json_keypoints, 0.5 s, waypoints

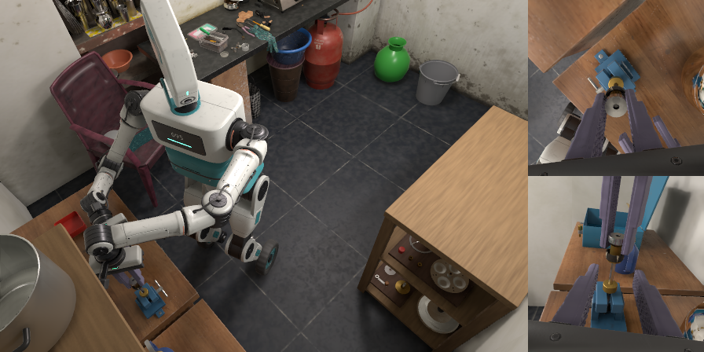R 558 48 1004, 46 86 -23, 88 -48 0, 46. L 588 112 1024, 0 0 -100, 62 -78 0, 26. Base. Camera 765 688 2040, -53 -32 -79, -45 89 -5
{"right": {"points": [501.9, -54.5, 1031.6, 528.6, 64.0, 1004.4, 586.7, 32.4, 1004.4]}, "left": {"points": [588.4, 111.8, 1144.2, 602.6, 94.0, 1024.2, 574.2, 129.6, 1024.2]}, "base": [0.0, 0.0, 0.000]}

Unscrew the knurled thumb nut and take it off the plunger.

{"right": {"points": [501.3, -54.3, 1032.1, 528.0, 64.2, 1005.0, 586.2, 32.7, 1005.0]}, "left": {"points": [587.1, 111.9, 1144.2, 596.9, 114.8, 1024.3, 577.6, 109.3, 1024.2]}, "base": [-0.2, 0.0, 0.000]}
